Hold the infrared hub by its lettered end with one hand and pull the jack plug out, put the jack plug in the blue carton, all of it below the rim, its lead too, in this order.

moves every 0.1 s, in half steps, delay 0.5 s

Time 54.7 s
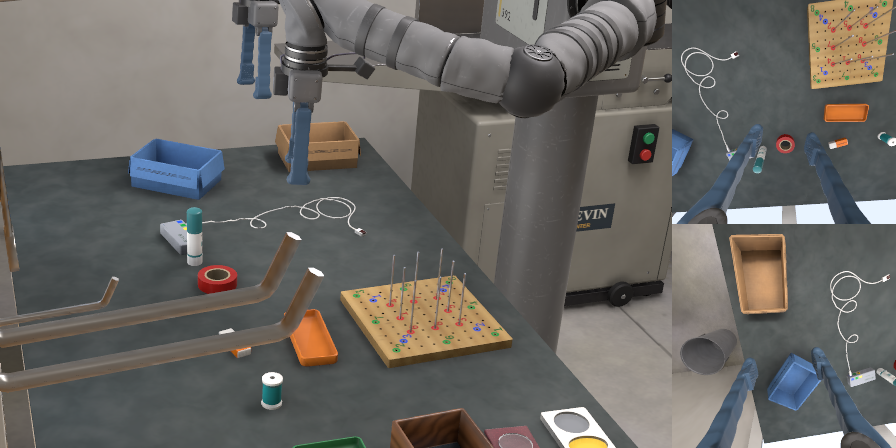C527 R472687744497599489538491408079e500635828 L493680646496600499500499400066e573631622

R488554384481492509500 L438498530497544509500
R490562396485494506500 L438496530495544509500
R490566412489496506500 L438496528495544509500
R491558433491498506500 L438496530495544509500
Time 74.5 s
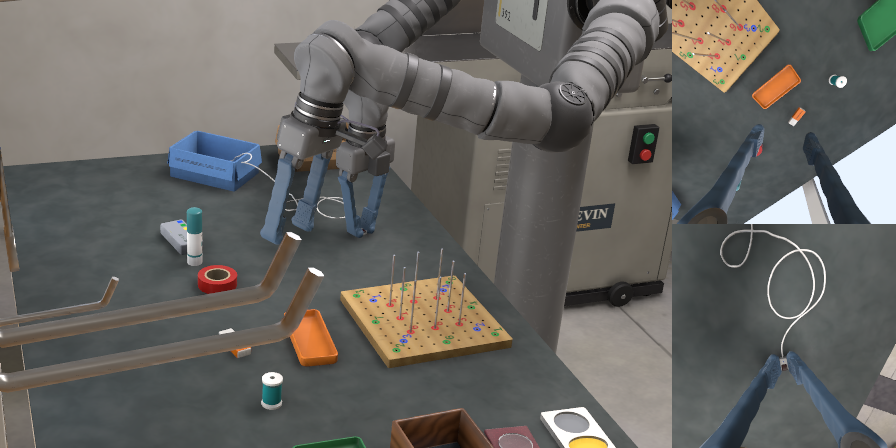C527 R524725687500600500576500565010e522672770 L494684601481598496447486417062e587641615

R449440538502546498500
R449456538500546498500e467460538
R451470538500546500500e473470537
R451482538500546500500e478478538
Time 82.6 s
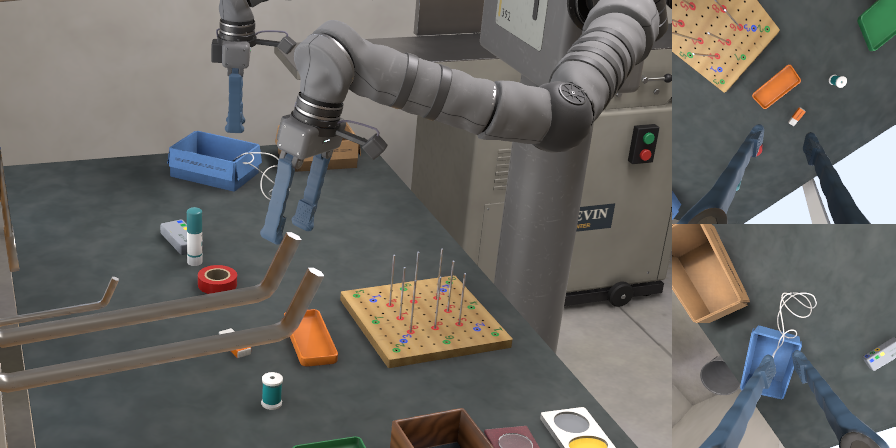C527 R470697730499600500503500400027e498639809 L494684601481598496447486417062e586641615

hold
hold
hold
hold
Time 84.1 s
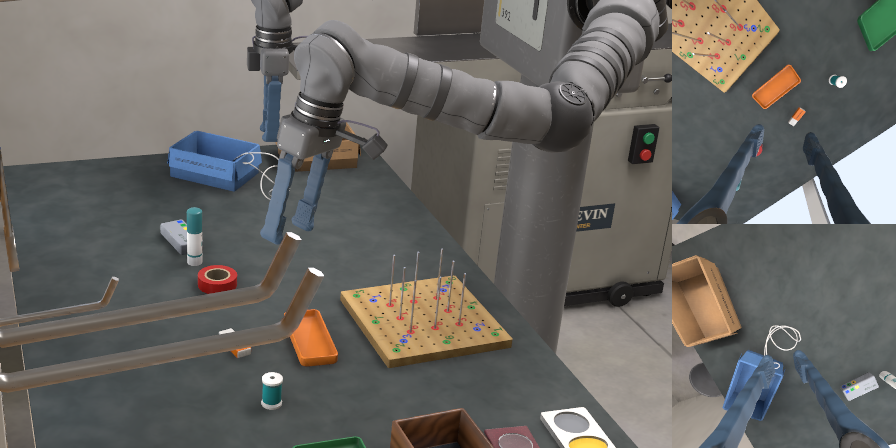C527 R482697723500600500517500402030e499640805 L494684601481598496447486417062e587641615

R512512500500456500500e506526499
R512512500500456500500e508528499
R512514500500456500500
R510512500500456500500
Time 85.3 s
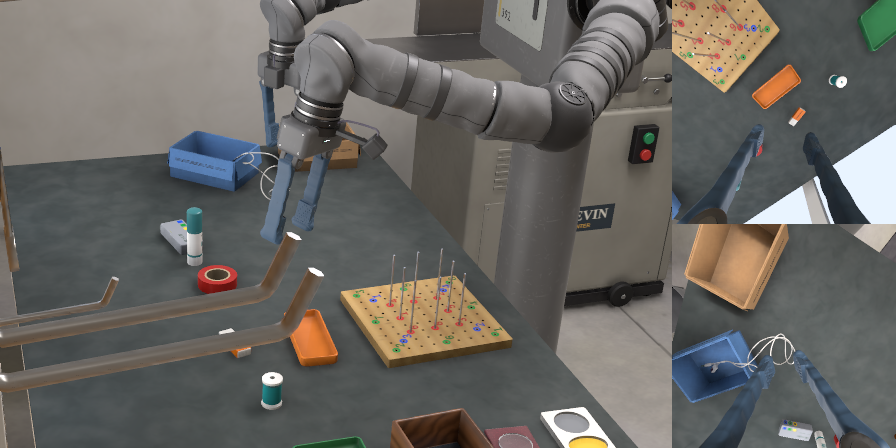C527 R489704724500600499585500447030e502652806 L494684601481598496447486417062e587641615

R502568500500482500500e524554498
R500562500500490500500
R500556500
R500550500500498502500
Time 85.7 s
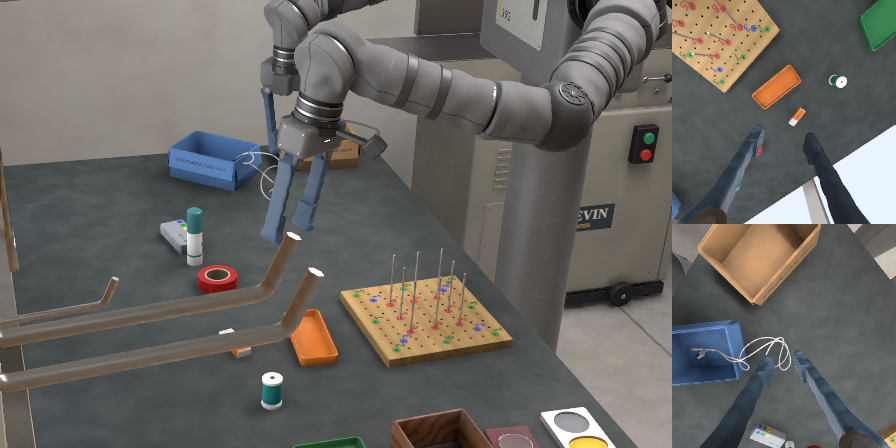C527 R491707724500600500596500472030e504657806 L494684601481598496447486417062e587641615

R500546500
R500538500500500502470
R500526500
R500514500
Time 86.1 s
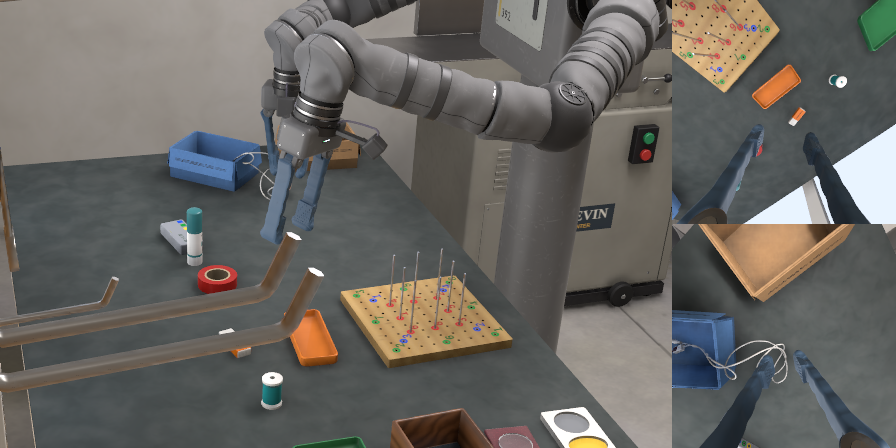C527 R491719724501600500598499483030e507666805 L494684601481598496447486417062e587641615

L500500500
hold
hold
R500500500
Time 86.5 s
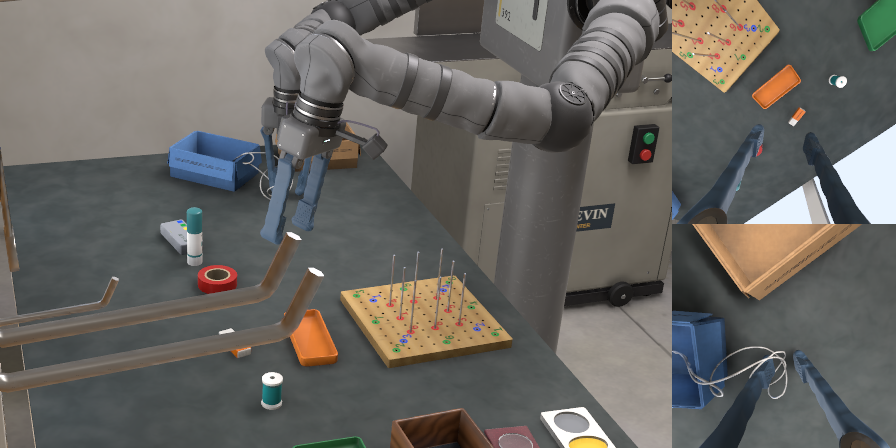C527 R491726724500600500599500483030e509669805 L494684601481598496447486417062e586641615

R498486500
R496468501500504500500
R488440504500514500500
R481420507500526500500
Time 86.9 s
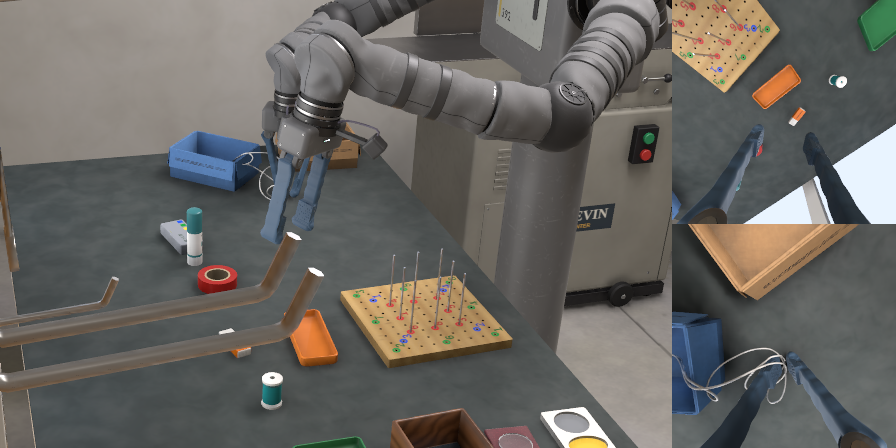C527 R491727724500600500599500483001e510670805 L494684601481598496447486417062e587641615

R473404510500534498500e469436507
R469398511500538498500
R466402514500542498500
R462414516500546500500
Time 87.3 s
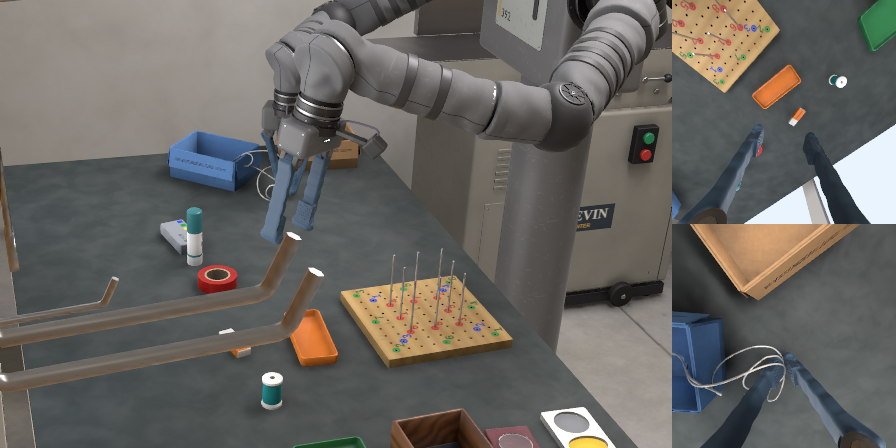C527 R491724724500600500598500482001e508667805 L494684601481598496447486417062e587641615

R458434519500548500500
R454450517500548500500
R452468520500546498500
R451478520500546498500
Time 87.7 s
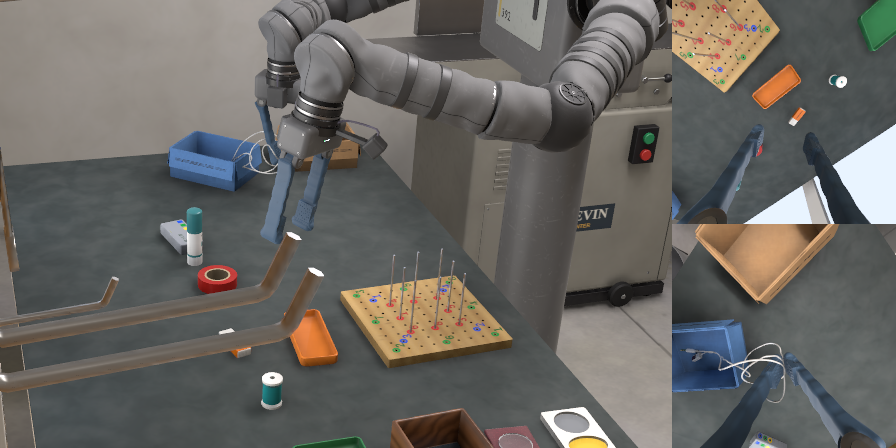C527 R486708726500600500593500463001e503655807 L494684601481598496447486417062e587641615

R451482522500548500500e495480507
R451484522500548500500
R451484522500548502500
R451486522500548500500
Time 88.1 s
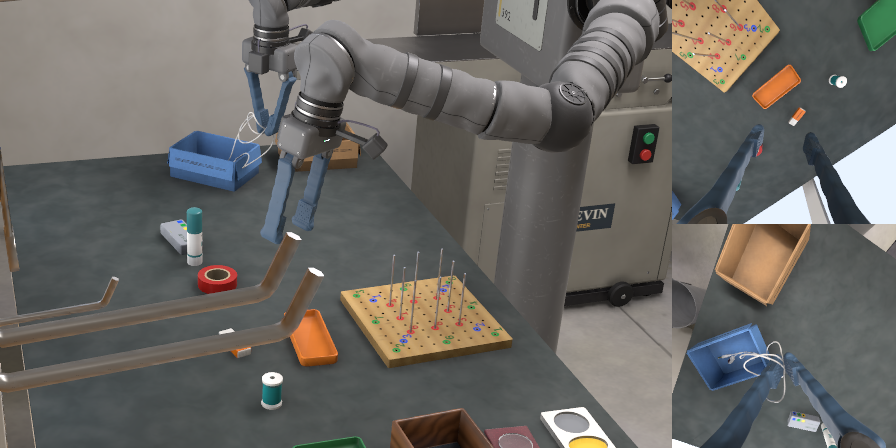C527 R479697729500600500579500438001e500645809 L494684601481598496447486417062e587641615

R451486522500548502500
R449484522500548500500
R451484522500546500500
R452484520500544500500
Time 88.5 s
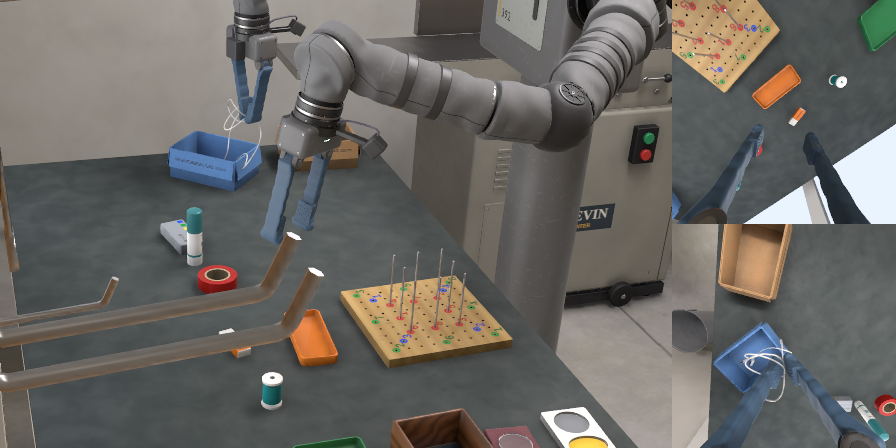C527 R470693733500600500558500418001e499641810 L494684601481598496447486417062e587641615

R460488516500538502500
R470492513500528502500
R483494507500516502500
R492498503
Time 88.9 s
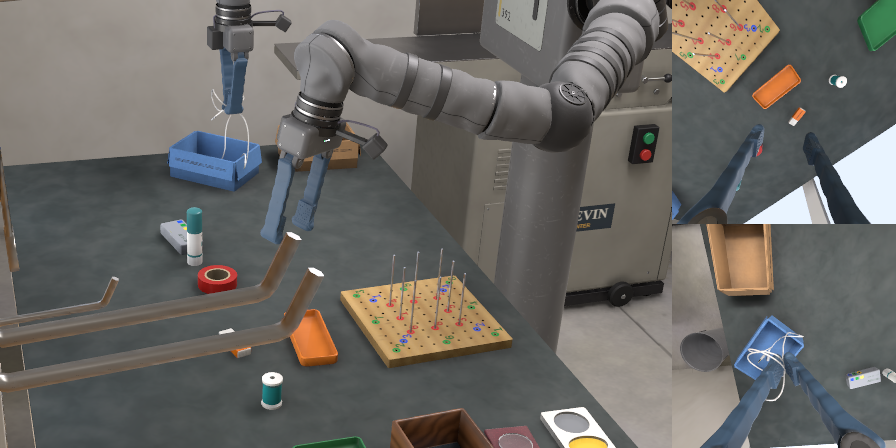C527 R462691736500600500532500405001e498637811 L494684601481598496447486417062e587641615

hold
hold
R500500500500500500500
hold
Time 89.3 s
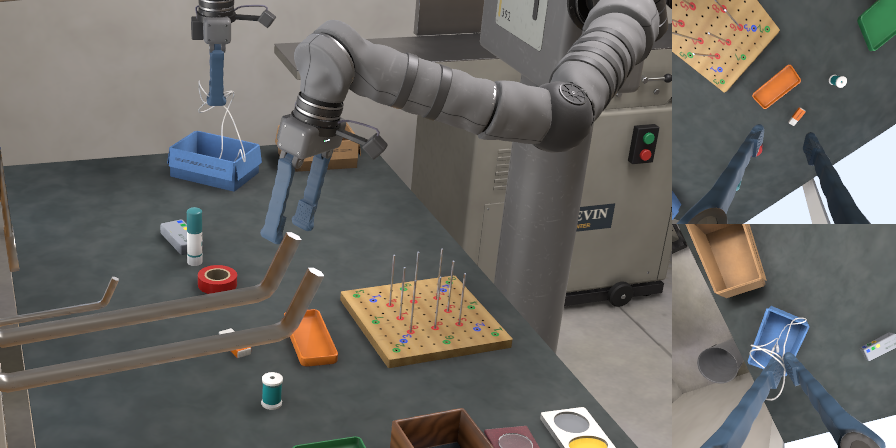C527 R455689739500600500511500401001e498634810 L494684601481598496447486417062e587641615

hold
hold
hold
hold
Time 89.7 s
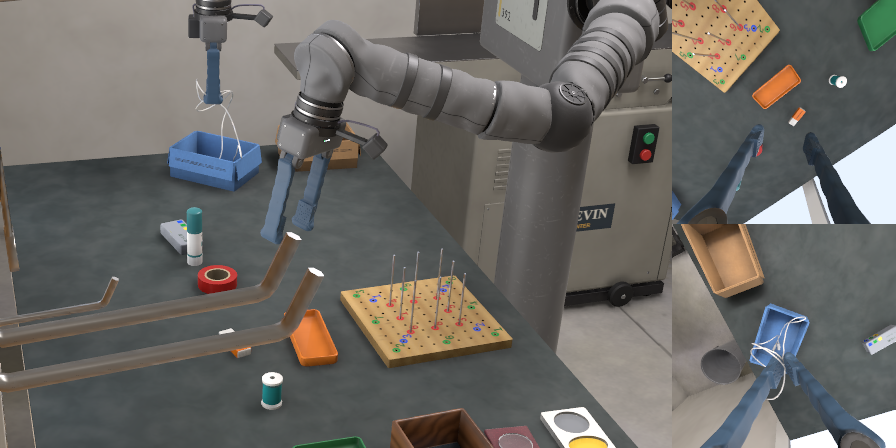C527 R454689739500600500509500400001e498634810 L494684601481598496447486417062e587641615

hold
hold
hold
hold
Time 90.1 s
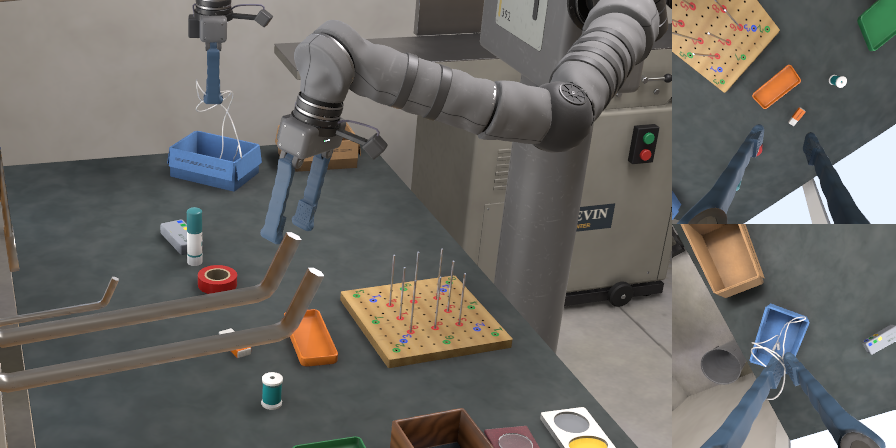C527 R454689739500600500509500400001e498634810 L494684601481598496447486417062e587641615

hold
hold
hold
hold
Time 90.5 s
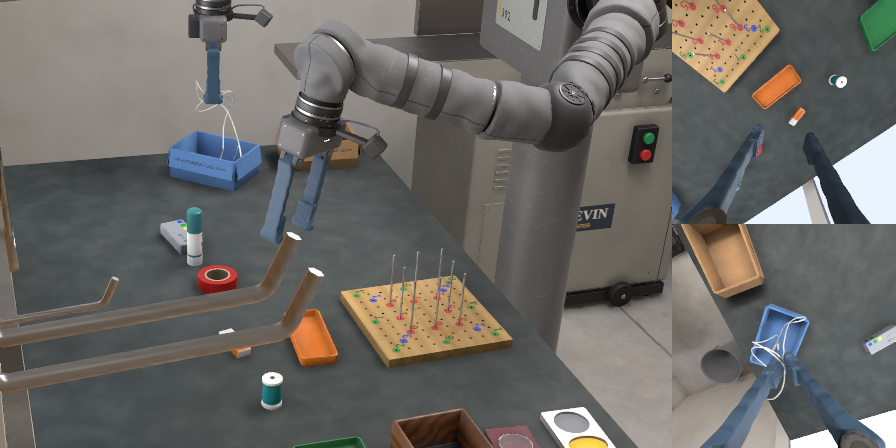C527 R454689739500600500509500400001e498634810 L494684601481598496447486417062e587641615

hold
hold
hold
hold
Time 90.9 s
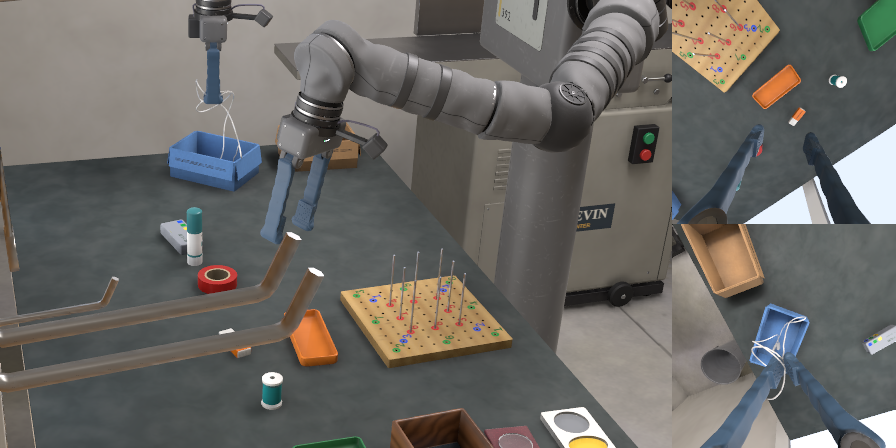C527 R454689739500600500509500400001e498634810 L494684601481598496447486417062e587641615

hold
hold
hold
hold
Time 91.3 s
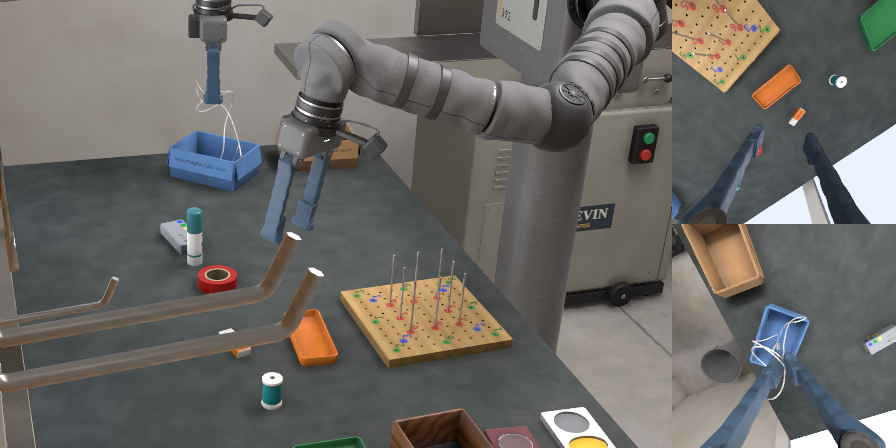C527 R454689739500600500509500400001e498634810 L494684601481598496447486417062e587641615

hold
hold
hold
hold
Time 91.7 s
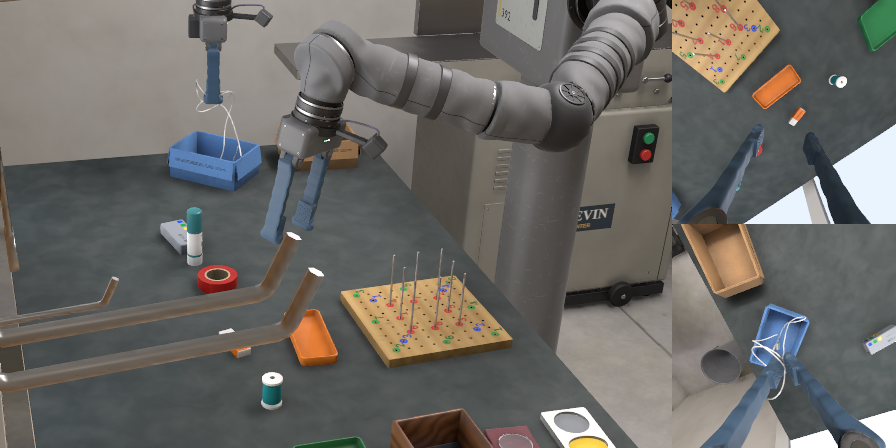C527 R454689739500600500509500400001e498634810 L494684601481598496447486417062e587641615

hold
hold
hold
hold
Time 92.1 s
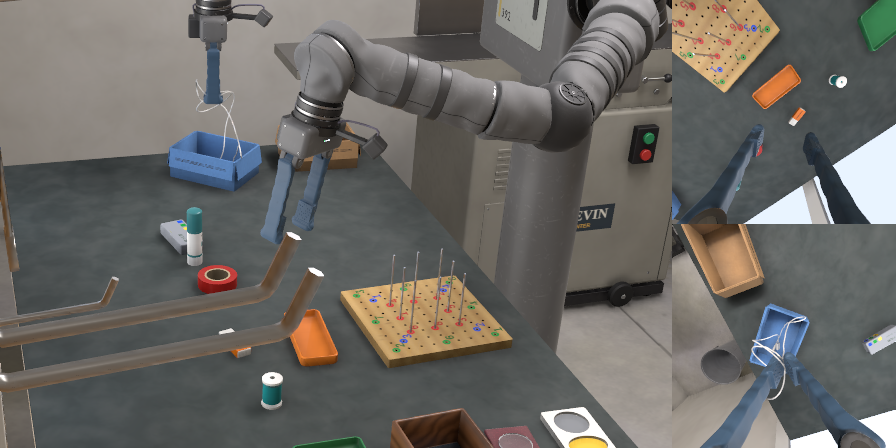C527 R454689739500600500509500400001e498634810 L494684601481598496447486417062e587641615

hold
hold
hold
hold
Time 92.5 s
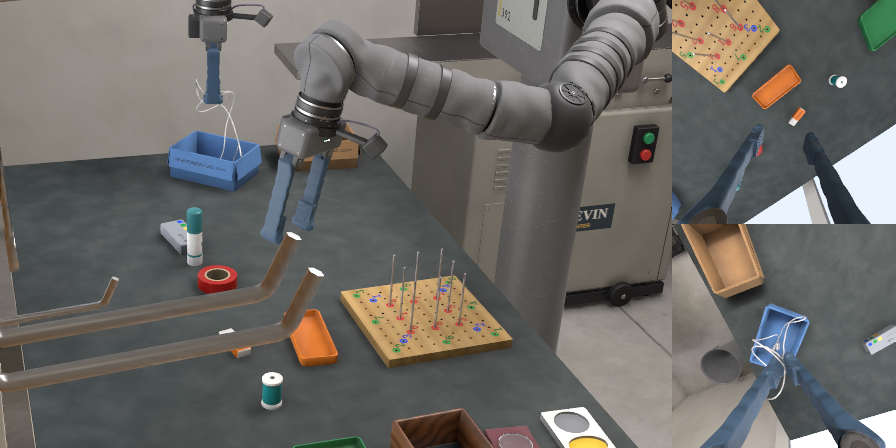C527 R454689739500600500509500400001e498634810 L494684601481598496447486417062e587641615

hold
hold
hold
hold
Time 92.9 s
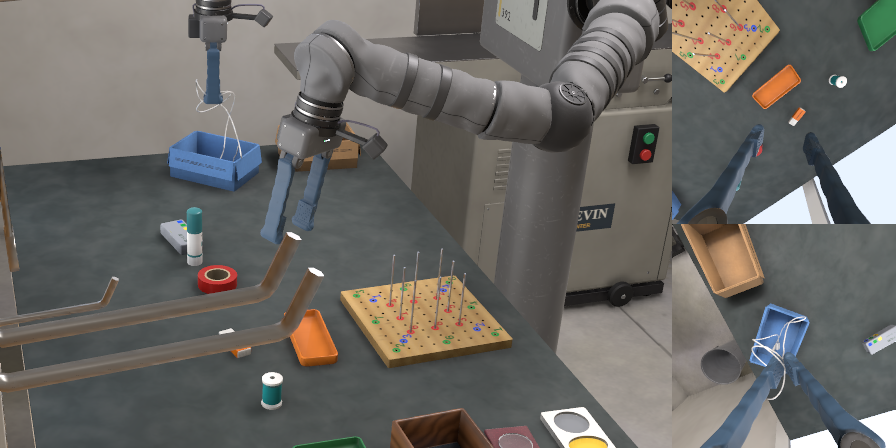C527 R454689739500600500509500400001e498634810 L494684601481598496447486417062e587641615

hold
hold
hold
hold
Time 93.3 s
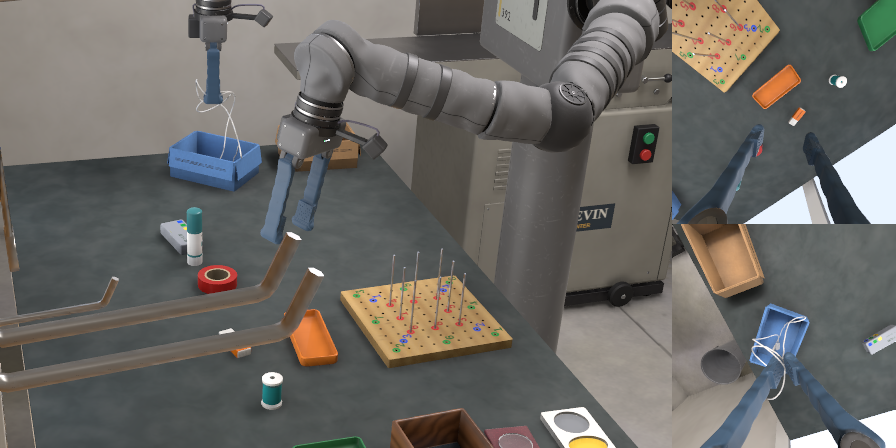C527 R454689739500600500509500400001e498634810 L494684601481598496447486417062e587641615

R488508504
R475516506
R460528506
R457536507
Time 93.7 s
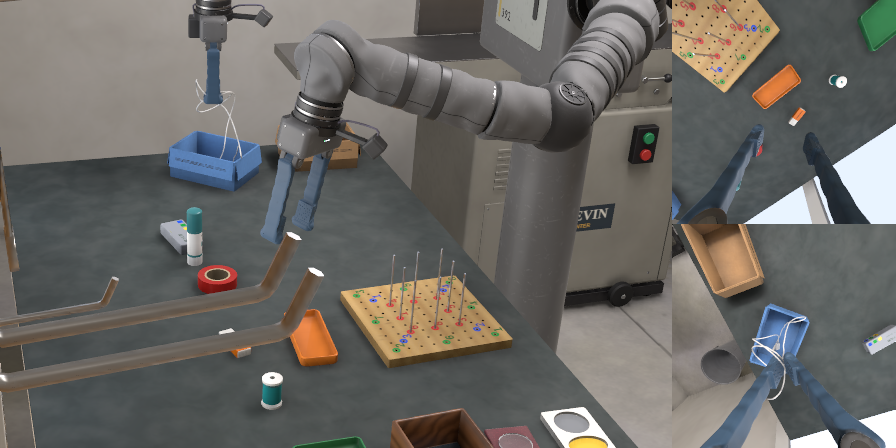C527 R454689739500600500509500400001e498634810 L494684601481598496447486417062e587641615

R458544505
R462550504
R470550503
R480542501
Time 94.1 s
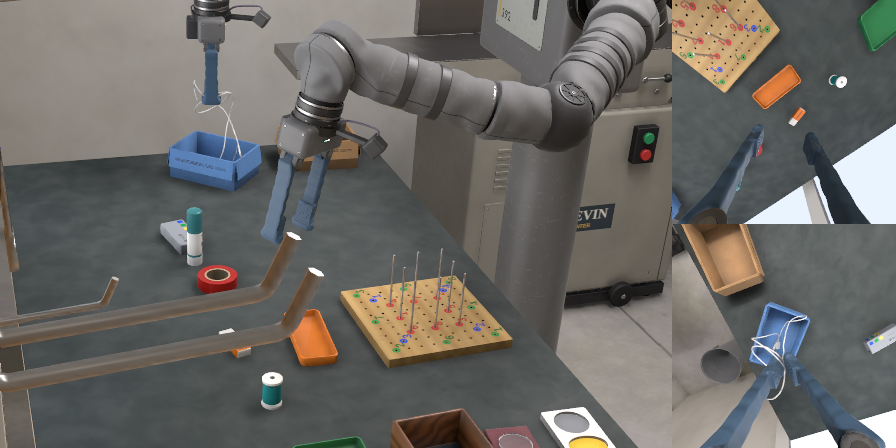C527 R453690740500600500509500400001e498635810 L494684601481598496447486417062e587641615

R490526500
hold
hold
R500500500
